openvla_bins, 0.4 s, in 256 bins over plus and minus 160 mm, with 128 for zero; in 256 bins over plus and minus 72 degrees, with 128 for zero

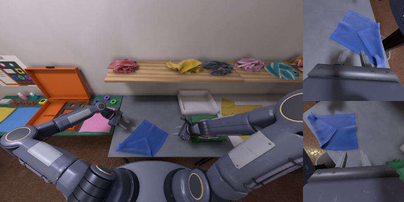R 160 200 665, -46 33 83, 57 -61 55, 41. L -184 174 736, 65 60 47, -20 73 -66, 41. Base. Head 0 48. Camera 772, 0 -67 -74

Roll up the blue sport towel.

110 140 152 131 122 132 94 155 109 148 127 139 135 95 128 128 128 128 128
